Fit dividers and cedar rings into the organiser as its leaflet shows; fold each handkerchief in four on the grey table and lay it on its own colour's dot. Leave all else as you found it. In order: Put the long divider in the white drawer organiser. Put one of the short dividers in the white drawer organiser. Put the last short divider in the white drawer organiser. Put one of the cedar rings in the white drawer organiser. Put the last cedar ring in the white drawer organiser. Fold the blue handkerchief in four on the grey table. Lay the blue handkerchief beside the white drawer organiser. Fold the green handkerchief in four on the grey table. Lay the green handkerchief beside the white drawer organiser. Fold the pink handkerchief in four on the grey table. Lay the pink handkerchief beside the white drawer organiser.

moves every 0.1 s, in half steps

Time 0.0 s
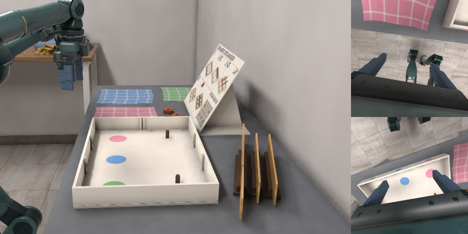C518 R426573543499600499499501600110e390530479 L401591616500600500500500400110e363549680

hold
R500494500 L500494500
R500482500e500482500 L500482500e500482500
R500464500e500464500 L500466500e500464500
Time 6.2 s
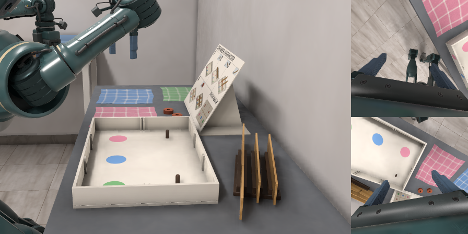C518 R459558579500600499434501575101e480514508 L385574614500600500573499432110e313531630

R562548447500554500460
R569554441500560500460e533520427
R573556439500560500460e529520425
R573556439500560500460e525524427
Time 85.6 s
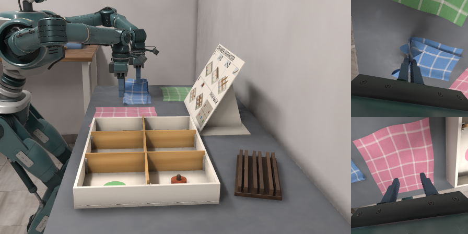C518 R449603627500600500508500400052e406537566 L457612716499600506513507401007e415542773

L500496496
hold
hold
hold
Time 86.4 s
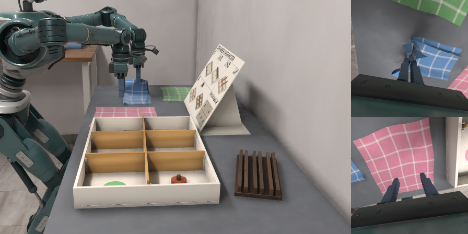C518 R449603627500600500508500400052e406537566 L457611716499600506513506401007e415542773

L502494486506500500500
L504490468514500500500
L506486450522500502500
L508486438526500504500
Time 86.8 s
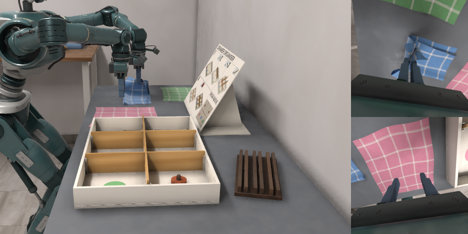C518 R449603627500600500508500400052e406537566 L458609708498598518513519403007e419540763

L508496436526500502500
L506508440524500502500
L506520444520500502500
L506530446516500502500
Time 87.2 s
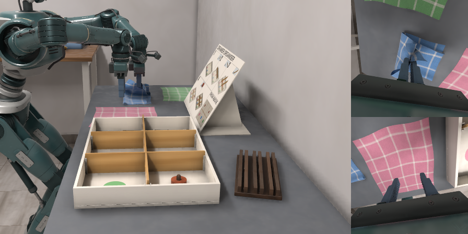C518 R449603627500600500508500400052e406537566 L459612695495594535512535407007e423542740

L506536450516500500500
L506538456514500500500
L504534462510502502500
L504530470
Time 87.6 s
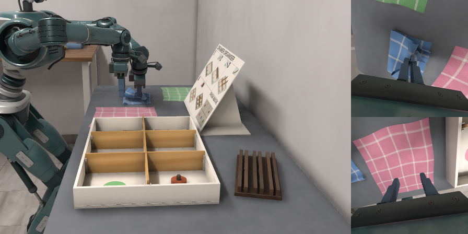C518 R449603627500600500508500400052e406537566 L460620686494590544511544411007e423550723

L504526474
L504524478500500498500
L502514488
hold
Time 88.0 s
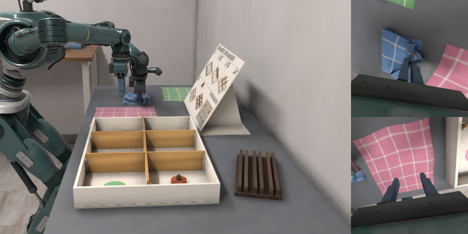C518 R449603627500600500508500400052e406537566 L461624682495590544511544411007e421555716

hold
hold
L500494500500500500536
L500486498
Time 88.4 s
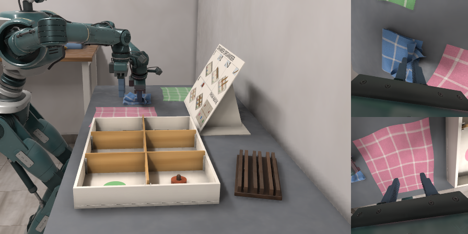C518 R449603627500600500508500400052e406537566 L461623682495590544511544411019e421554717

L500478494
L500472490500498500500
L500456494496496500500
L498446506492492498500
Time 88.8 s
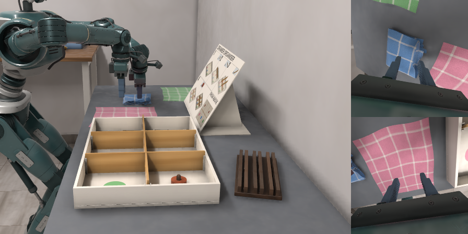C518 R449603626500600500508500400052e406537566 L461615681494591542513542410043e421551716

L494462544484484494500
R500500502 L485486580478476492500
R502502518 L481494604474472490500e501464662
R504504536498500500500 L479494610470470490500e483470666
